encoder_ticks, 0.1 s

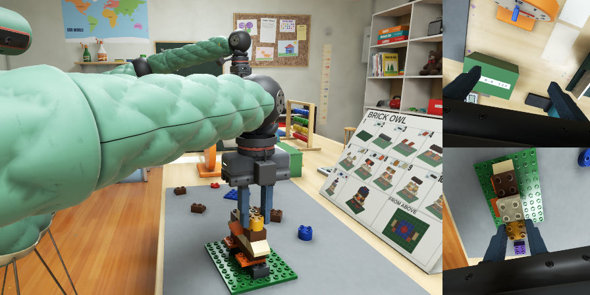R joints 123 73 -116 119 -79 90 -50, 630 -427 116, 0 0 -100, 100 8 0, 30. L joints 117 43 -99 89 -71 100 -134, 824 250 294, 0 0 -100, 0 100 0, 110. Torso joints 455. Camera 446 -894 358, 25 94 -22, 97 -26 -1
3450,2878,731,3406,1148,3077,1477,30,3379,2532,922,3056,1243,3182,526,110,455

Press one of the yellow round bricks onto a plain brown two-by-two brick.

3449,2879,731,3407,1147,3076,1477,0,3379,2532,922,3057,1243,3182,526,110,455
